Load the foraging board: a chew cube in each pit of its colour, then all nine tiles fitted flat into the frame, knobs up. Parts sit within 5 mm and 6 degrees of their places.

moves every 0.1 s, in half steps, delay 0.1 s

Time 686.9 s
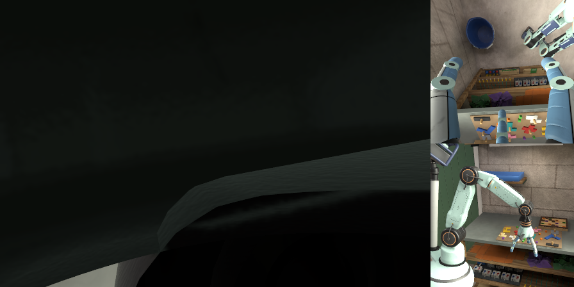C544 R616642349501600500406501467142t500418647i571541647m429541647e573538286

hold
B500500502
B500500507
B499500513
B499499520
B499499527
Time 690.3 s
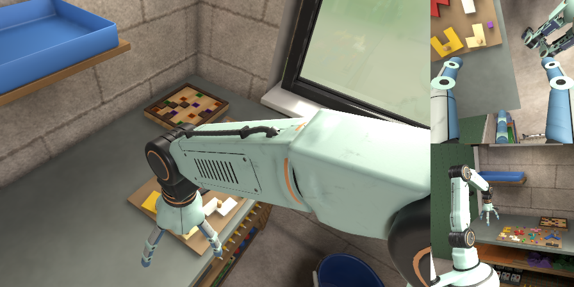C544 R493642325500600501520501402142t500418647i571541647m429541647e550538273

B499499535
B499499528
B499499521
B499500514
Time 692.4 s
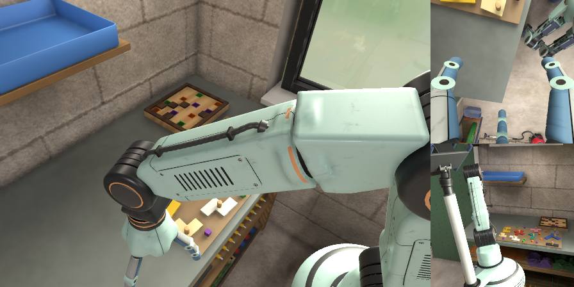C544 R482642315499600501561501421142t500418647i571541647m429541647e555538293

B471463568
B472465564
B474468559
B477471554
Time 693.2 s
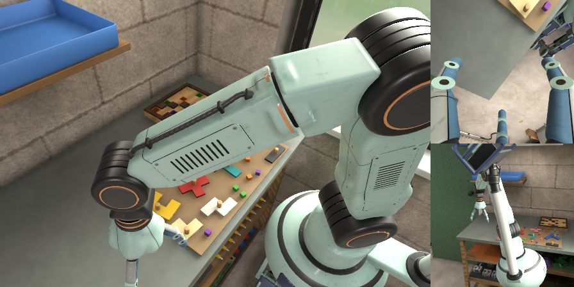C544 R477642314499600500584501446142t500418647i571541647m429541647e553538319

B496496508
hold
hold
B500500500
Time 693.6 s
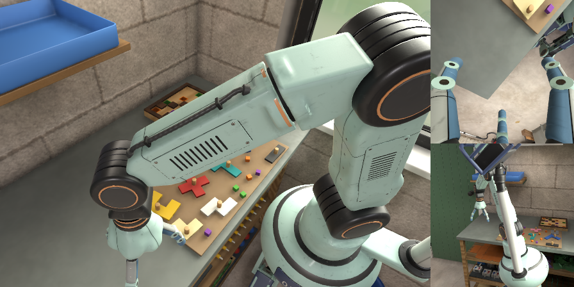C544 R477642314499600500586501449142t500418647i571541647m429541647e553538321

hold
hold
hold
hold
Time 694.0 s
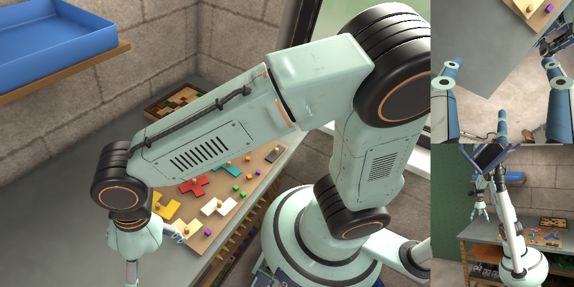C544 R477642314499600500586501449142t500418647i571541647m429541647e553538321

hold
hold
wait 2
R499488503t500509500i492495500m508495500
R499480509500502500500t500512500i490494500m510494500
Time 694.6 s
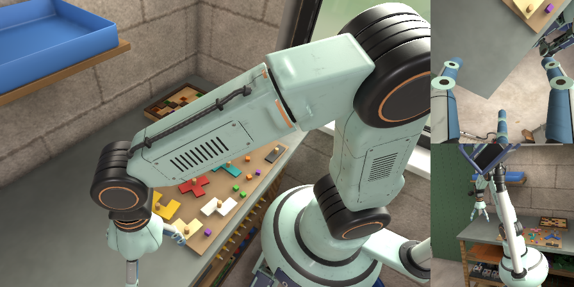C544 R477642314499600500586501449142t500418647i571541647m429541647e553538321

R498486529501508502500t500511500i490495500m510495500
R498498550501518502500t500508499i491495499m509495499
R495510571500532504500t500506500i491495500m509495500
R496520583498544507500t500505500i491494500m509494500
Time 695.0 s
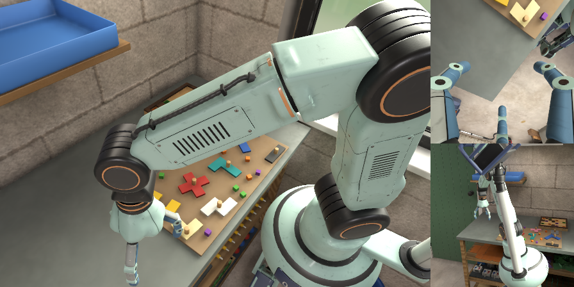C544 R476639322498600500581502441118t500432647i557533647m443533647e554537323

R495524588499550509500t500506500i490494500m510494500
R497526585499552509500t500507500i490494500m510494500
R495526581499554509500t500508500i490495500m510495500
R496524577497556510500t500508500i490494499m510494499
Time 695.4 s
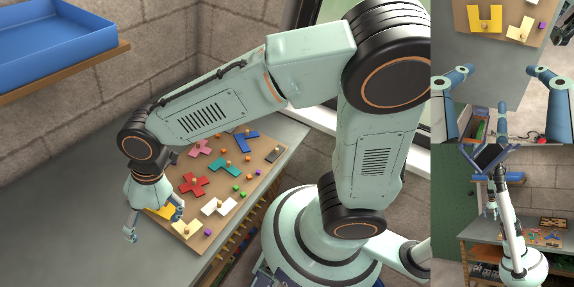C544 R475645341492600500552505415095t500440647i546526647m454526647e553537326

R497524574497554510500t500508500i490494495m510494495
R497526574497554510500t500508500i490494491m510494491
R497528574495554508500t500509500i488493487m512493487
R495526575493554509500t500511495i490494490m510494490
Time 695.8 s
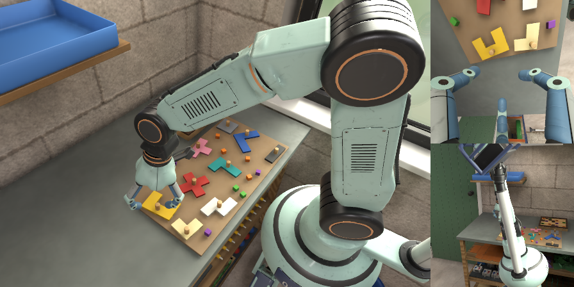C544 R474650357485599502513504401069t500450647i533519641m467519641e550537330

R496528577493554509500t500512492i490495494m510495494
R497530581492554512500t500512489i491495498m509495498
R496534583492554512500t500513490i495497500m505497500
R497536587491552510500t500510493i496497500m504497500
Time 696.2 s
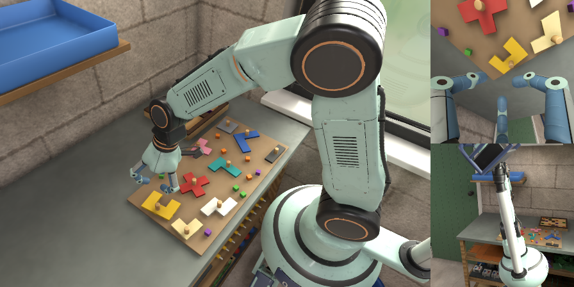C544 R473657375478598502472496404041t500465638i521513633m479512633e544539337

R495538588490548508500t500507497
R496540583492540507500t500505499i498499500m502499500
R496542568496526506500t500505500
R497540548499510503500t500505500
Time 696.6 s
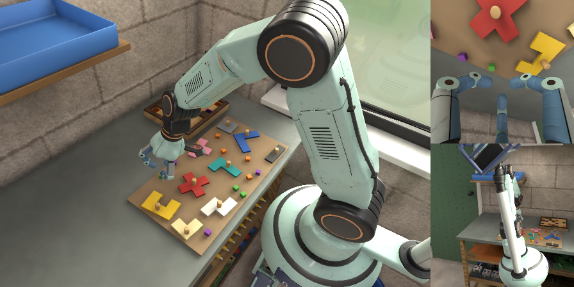C544 R473665393473596503443487419030t500474633i519511633m481511633e536544349

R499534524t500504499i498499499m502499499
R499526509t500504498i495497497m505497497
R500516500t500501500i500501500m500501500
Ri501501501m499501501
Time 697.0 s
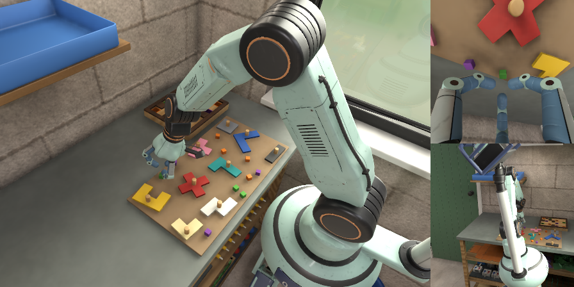C544 R472672398473596504441486420022t500480631i516509631m484509631e531548355

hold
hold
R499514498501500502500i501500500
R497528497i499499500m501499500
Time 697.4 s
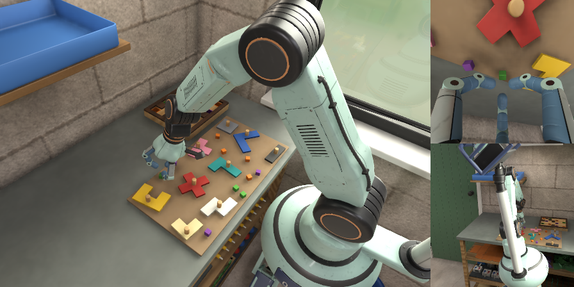C544 R472673398473596504441486420025t500479633i518511633m482511633e531548355

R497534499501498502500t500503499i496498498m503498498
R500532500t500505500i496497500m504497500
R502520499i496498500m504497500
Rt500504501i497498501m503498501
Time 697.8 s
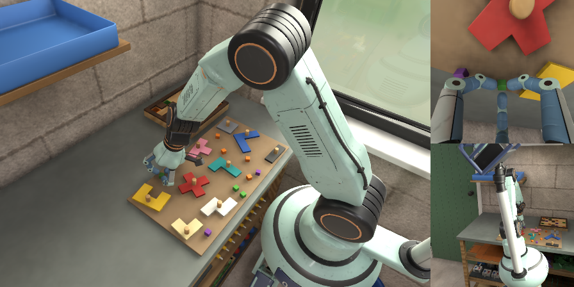C544 R472680398472596504442486420019t500483632i515509632m485509632e527551357

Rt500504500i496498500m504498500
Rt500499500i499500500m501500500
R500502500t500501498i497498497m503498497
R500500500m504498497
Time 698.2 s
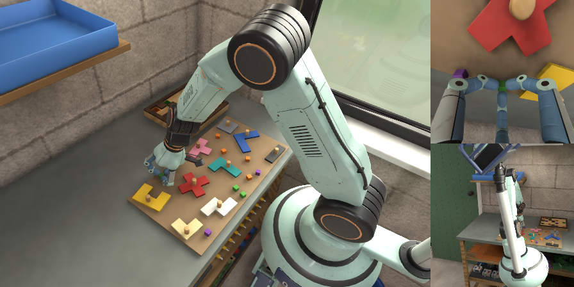C544 R472680398471596504442486420015t500484633i513508633m486508633e527551357

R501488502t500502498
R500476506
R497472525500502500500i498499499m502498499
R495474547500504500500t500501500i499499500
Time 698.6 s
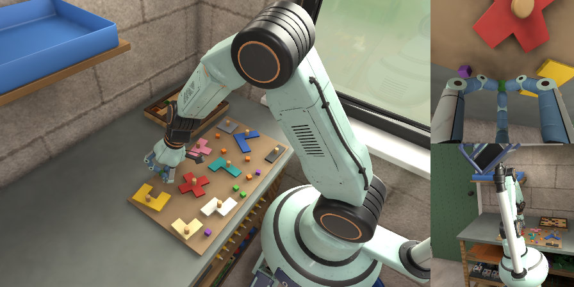C544 R472676399471596504442486420014t500484632i512507631m487507632e528550357

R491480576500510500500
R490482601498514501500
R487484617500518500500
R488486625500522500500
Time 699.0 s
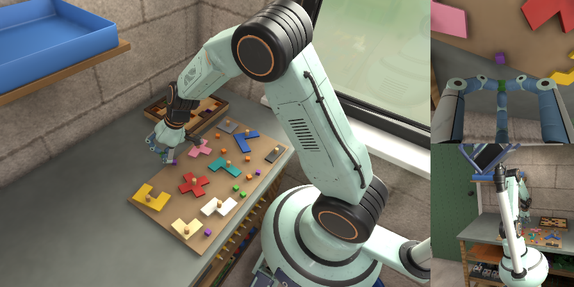C544 R470672417472596506436485425014t500484632i513507632m487507632e529552364

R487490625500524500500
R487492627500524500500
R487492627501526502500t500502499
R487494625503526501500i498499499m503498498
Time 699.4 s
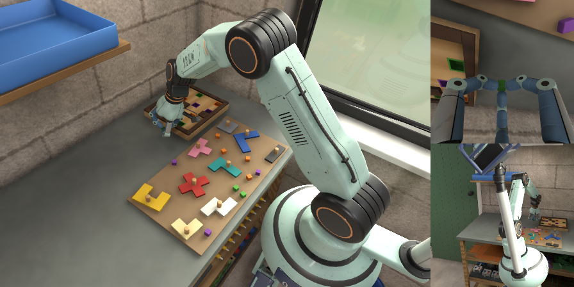C544 R468669445474596510423485438014t500484632i512507632m487507632e527560379

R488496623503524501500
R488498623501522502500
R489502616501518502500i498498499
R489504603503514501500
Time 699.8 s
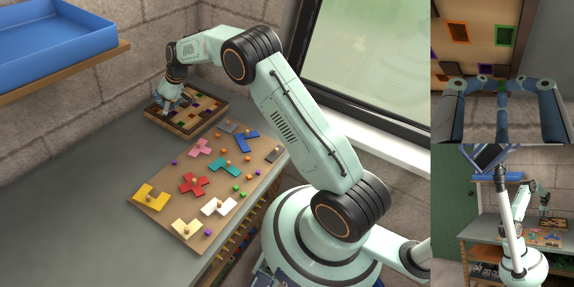C544 R466669472476596514413485452014t500484632i512507632m487507632e526574395

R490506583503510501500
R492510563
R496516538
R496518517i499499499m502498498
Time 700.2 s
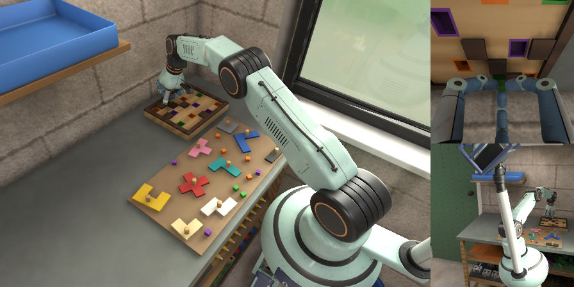C544 R465671489477596516411485457014t500484632i512507632m487507632e526592407

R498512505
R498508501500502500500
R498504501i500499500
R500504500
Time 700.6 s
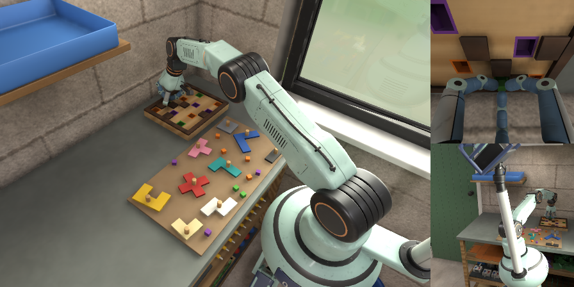C544 R465673490477596516410485458014t500484632i512507632m487507632e526596409

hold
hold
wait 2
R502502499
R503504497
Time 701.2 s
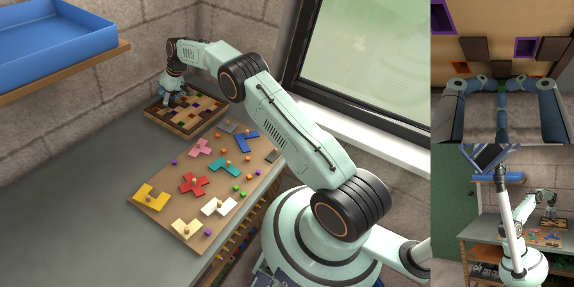C544 R465673490477596516410485458014t500484632i513507632m487507632e526596409

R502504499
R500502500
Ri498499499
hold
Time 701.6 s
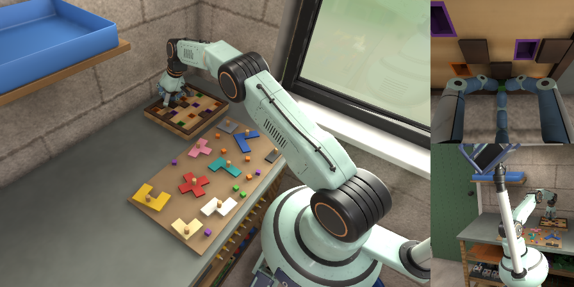C544 R465674490476596516410485458014t500484632i513507632m487507632e526595409

hold
Rt500501499i499499499m501499499
Rt500499500i501500500m501500500
Rt500498500i502501500m498501500
Rt500497500i503501500
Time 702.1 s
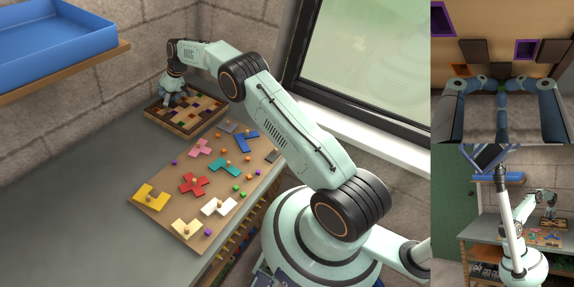C544 R465674490476596516410485458015t500484632i513507632m487507632e526595409

Rt500498500i503502500m497502500
hold
R501494497
R503480497
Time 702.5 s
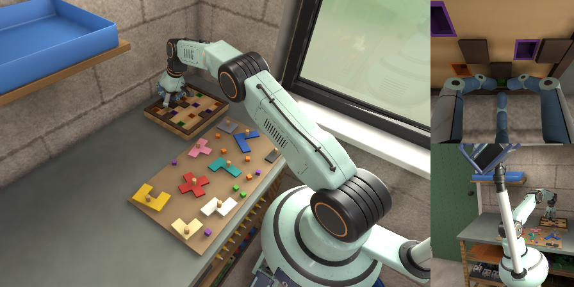C544 R465674490477596516410485458021t500481632i516509632m484508632e526595409

R511474483t500498500i502502500m498502500
R525478460499500498500
R545484433497502497500
R560490410494504496500
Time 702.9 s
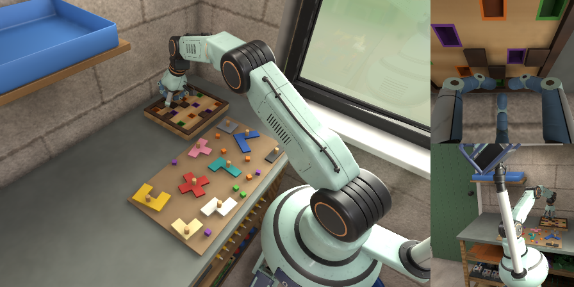C544 R469670484477596516410486458025t500480632i518510632m483510632e527586405

R569492396491504493500
R574494387490506491500
R576498387489506489500
R575500385489506487500
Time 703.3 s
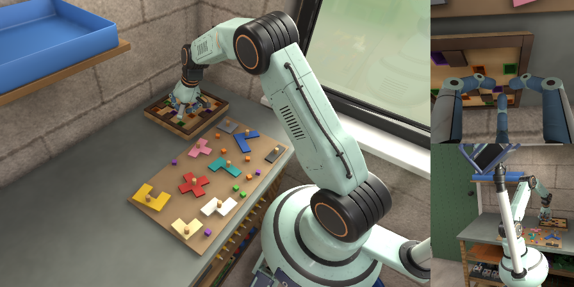C544 R484668461481598512408487463026t500479632i518511632m482510633e532565391

R575500385487508488500
R575502385487508488500
R575504385487506488500
R574504387489506489500
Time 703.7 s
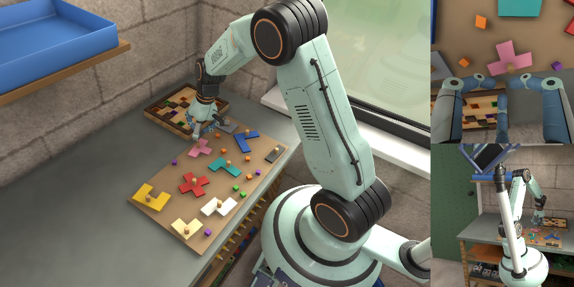C544 R501669435489599505406491468026t500479632i518511632m482510633e538551377

R574506387489508489500
R574506387489508489500
R572508388489506489500
R567510397490504491500
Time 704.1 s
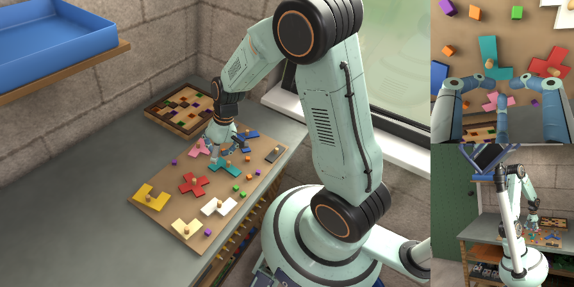C544 R517670410496600498404496474026t500479632i518511632m482510633e544542363

R559512408493504492500
R550514425
R534516448497502497500
R520518473
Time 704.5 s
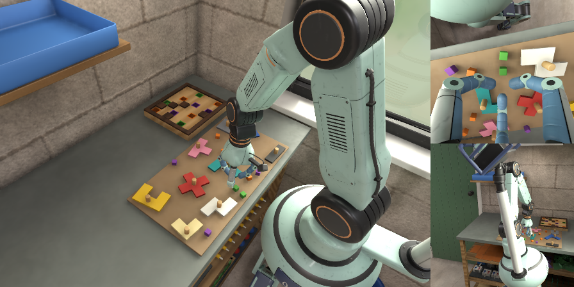C544 R529673391500600495403499476026t500479632i518511632m482510633e549538353

R508516488
R502510495
R500504500
hold
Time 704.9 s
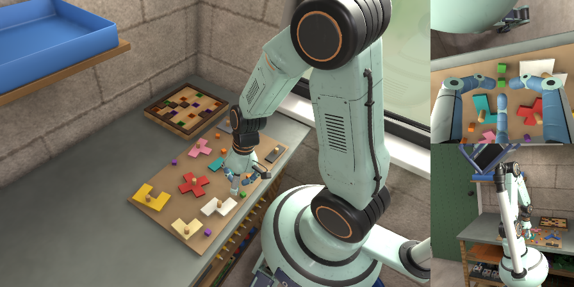C544 R530676389501600494403499477026t500479632i518511632m482510633e548538353

hold
hold
R498506501500498500500
R499512503499498498500t500501500
R499516503t500503499i497498498m503498498
